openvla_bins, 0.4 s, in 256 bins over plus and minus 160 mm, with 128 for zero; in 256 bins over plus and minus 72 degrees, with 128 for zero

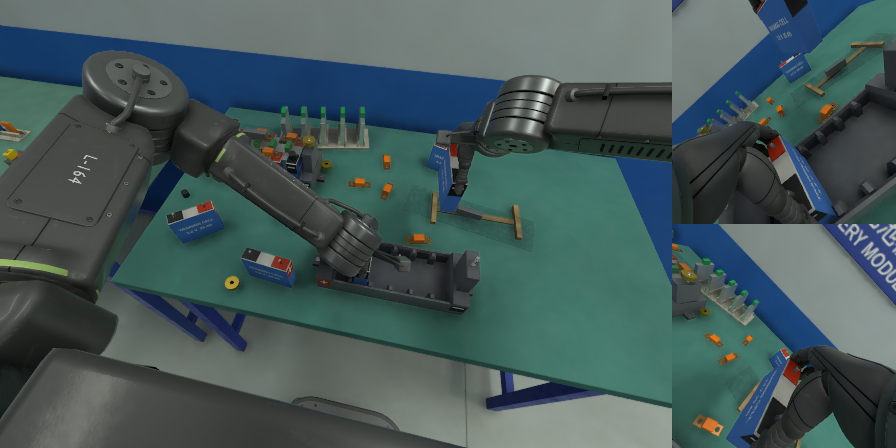R 218 -103 551, 1 57 82, 14 -81 57, 81, tips 13 -14 102, 18 96 101, 4 95 103, -10 88 102, -24 87 86. L 61 53 606, 5 59 81, -22 80 -56, 81, tips 13 14 102, 19 -97 101, 4 -94 104, -10 -86 102, -24 -85 87. Base. Head 12 55. Camera 1469, 0 -57 -82

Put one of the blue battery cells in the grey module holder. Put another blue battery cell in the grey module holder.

128 128 128 128 128 128 255 128 128 128 128 128 128 128 128 128 128 128 128 128 128 128 128 129 129 128 128 128 255 129 144 125 130 108 122 127 114 126 128 125 128 128 125 126 128 128 128 128 128
